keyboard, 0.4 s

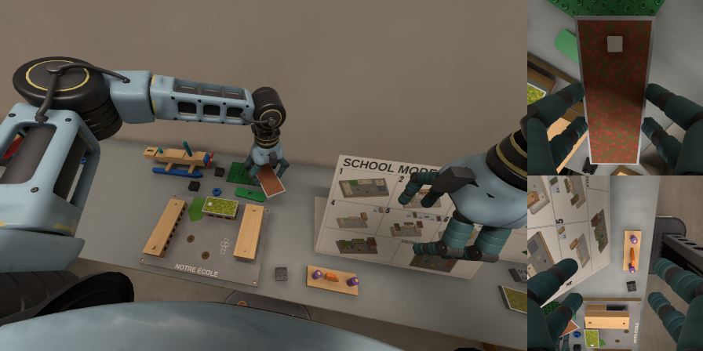R 253 280 114, 0 100 0, -15 0 -99, 66, tips 19 -41 131, 19 41 131, -19 41 131, -19 -41 131. L 8 452 340, 0 100 0, 92 0 39, 50, tips 19 33 130, 19 -34 131, -19 -34 131, -19 33 131. Base. Camera 586, 0 80 59, 100 0 0

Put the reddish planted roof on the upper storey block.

R> a1 L> a1 x15 B -2 64 -0.1
